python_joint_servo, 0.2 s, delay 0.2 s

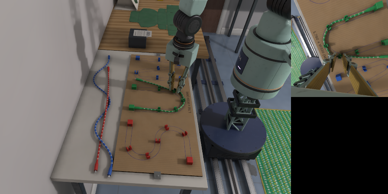R joints -28 42 131 -1 7 -33, 535 270 35, 0 0 -100, 88 -47 0, 26. Torso joints 162. Camera 677 1102 757, 0 -72 -70, -100 -4 4
arm.servo_j([-0.492, 0.736, 2.280, -0.012, 0.127, -0.580])
arm.gripper.move(0.026)
torso.move(0.162)

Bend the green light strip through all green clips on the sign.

arm.servo_j([-0.492, 0.739, 2.281, -0.012, 0.122, -0.578])
arm.gripper.move(0.023)
